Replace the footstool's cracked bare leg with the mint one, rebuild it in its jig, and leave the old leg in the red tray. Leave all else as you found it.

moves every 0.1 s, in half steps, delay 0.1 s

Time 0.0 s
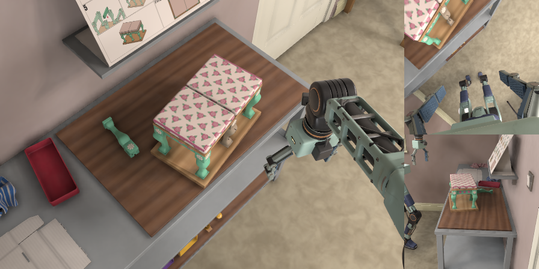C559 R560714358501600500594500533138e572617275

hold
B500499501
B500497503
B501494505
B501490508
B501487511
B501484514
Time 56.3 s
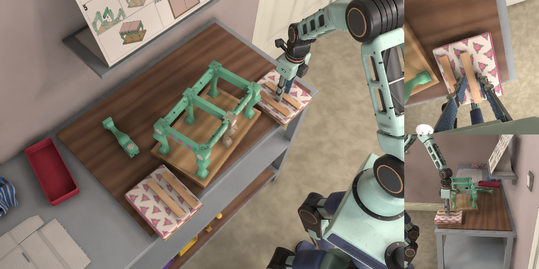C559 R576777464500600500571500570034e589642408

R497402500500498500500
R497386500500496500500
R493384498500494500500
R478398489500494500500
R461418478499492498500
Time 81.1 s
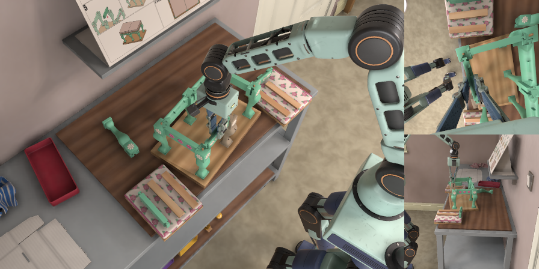C559 R513746404505600496418506558015e579630381

R500492500499500496500
R498492501
R498492501499500498500
R500490500499500498500
R498488501499500498500
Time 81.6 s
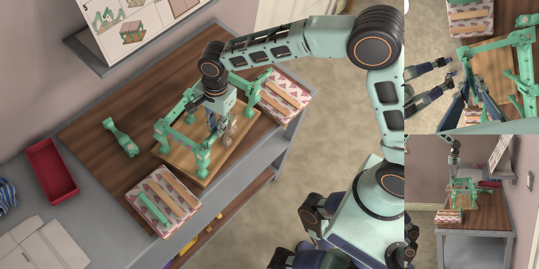C559 R513744405507600495419508558015e579630381

R498488501
R500484500501500502500
R502478499505500506500
R504476499507500512500
R506478498507500512500
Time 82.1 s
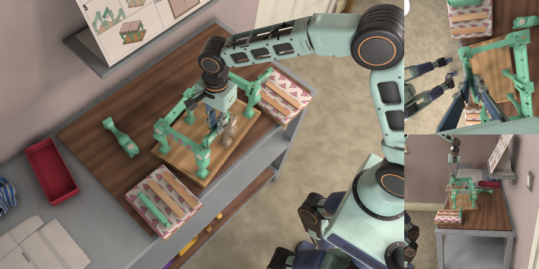C559 R513740405505600496419507558015e581629379

R503486497505500506500
hold
hold
hold
R492492496
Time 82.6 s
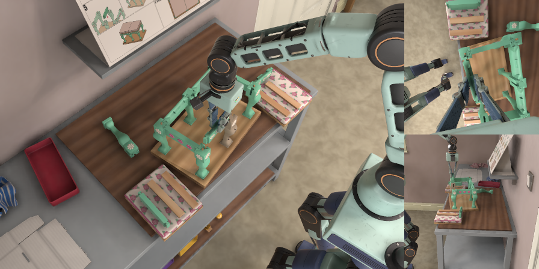C559 R513737404500600500418500558015e585625376

R478486492
R450488479500504500500
R419496468500508500500
R395500456500512500500
R383502451501516502500
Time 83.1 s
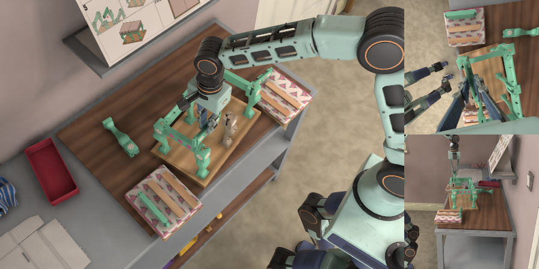C559 R503735400500600500420500560015e579629377

R377502450500518503500
R378504452500518503500
R389516456500514503500
R409534461501510502500
R436562475
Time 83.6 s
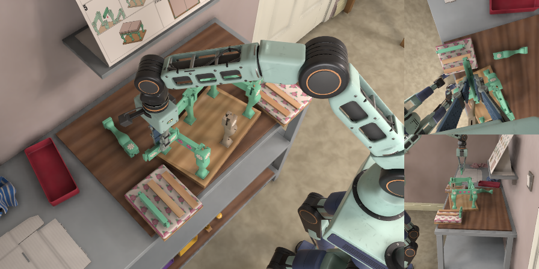C559 R474736388501600500430501571015e555646374

R460590486500502503500
R482614494
R496624498
R501612502
R501586502
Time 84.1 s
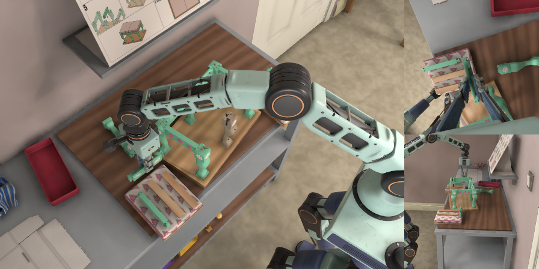C559 R461762383500600500432500573015e543662373

R501554502
R503530500
R501510502
R500504500
hold
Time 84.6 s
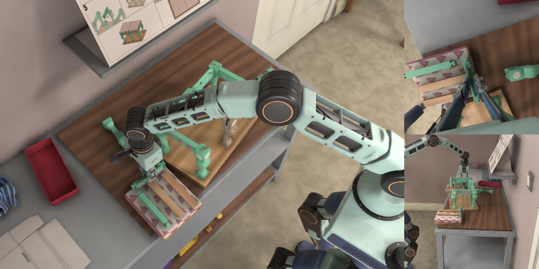C559 R461776383499600500432500573015e541668374

hold
hold
R500500500
R500502500500500500520
hold
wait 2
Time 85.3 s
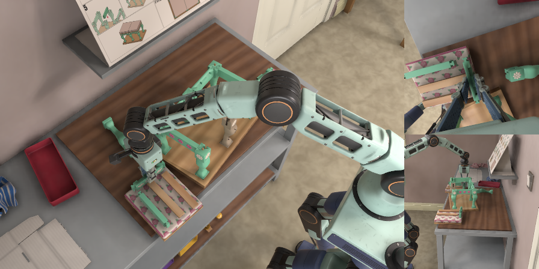C559 R461776383499600500432500573023e540668374

hold
hold
R500498500
R500482500
R501466502500500500524
R501462504501502502500
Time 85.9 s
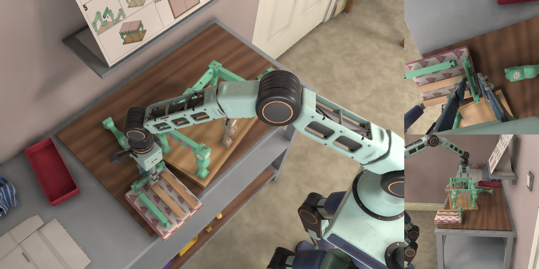C559 R461775383500600500432500573035e541667374

R502462512503504503500
R503452526506514511500
R506440539509522521500
R508446535508520519500
R505462525504512512500
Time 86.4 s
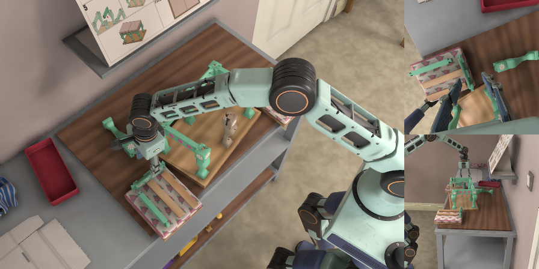C559 R462762388491599505440490579059e547656374

R500482513502506506500
hold
hold
hold
hold
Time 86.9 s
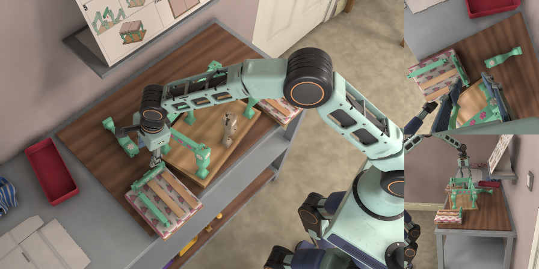C559 R463757392485599508445485583059e551650373

B499500500
B491503500
B478509500
B464514501
B454518501
